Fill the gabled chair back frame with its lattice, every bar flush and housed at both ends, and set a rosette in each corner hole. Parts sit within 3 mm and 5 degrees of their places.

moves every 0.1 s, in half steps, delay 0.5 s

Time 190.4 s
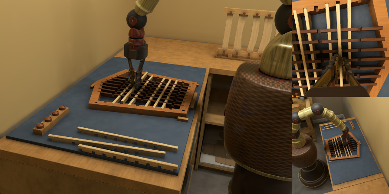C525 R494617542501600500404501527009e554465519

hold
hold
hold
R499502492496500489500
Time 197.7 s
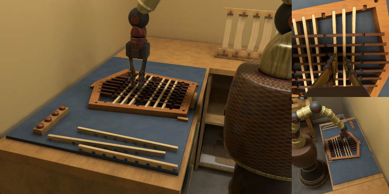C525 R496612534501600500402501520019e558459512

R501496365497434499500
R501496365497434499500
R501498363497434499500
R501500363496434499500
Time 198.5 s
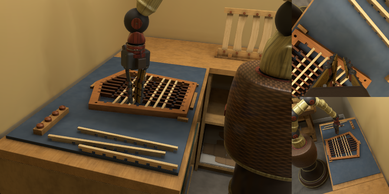C525 R495609482501600502421502439019e558456483

R500502441497472499500
R500500475496486499500
R500498494
hold
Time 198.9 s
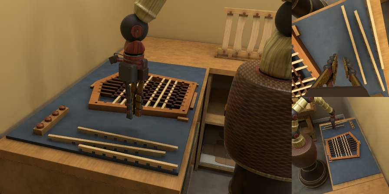C525 R495610455500600502455502411019e558458470

R503496501
hold
hold
R503508501
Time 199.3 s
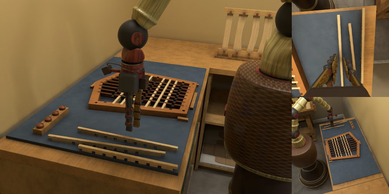C525 R495611444501600501472501404019e557459466

R504520501
R505528503501498502500
R504528501
R504524501
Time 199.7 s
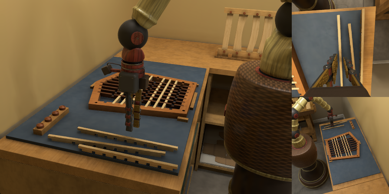C525 R495611444500600500472501404019e557459466

R504522501
R503518501
R503516501
R501508502
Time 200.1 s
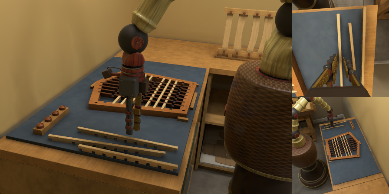C525 R495615444500600501473501404019e555462465

R503502501
hold
hold
hold
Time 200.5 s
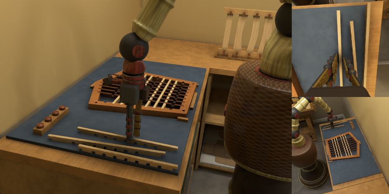C525 R495620444500600501473501404019e553465464

hold
R501496502500500500481
hold
hold
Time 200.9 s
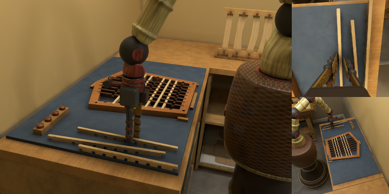C525 R496622444500600501473501404019e553466464

hold
hold
hold
hold
hold
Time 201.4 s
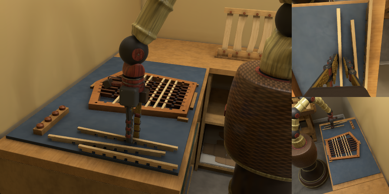C525 R495622445500600501473501404019e553466464

hold
hold
R503494501
R503484501
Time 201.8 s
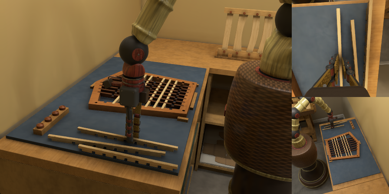C525 R495622445500600501473501404009e553466464

R503468501
R504446505500504500500
R505432517500508500500
R509440548500522500500
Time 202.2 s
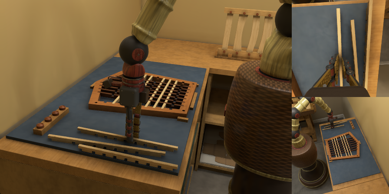C525 R495622445500600501473501404009e553466464

R513460580499538498500
R516480610499554498500
R518490629500564500500
R523498638502568499500
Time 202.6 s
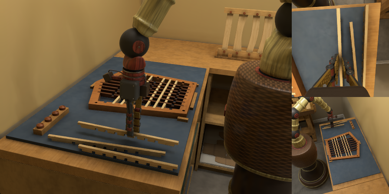C525 R496613446499600501470500404009e557460466

R523498639502570499500
R523498638503570501500
R521496638503568501500
R523498638504568499500
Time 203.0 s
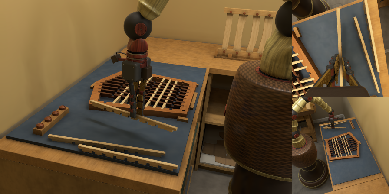C525 R498608465500600500440500420009e561454478

R521498638504570499500
R521500638504570499500
R520502636502566499500
R519510620502558499500
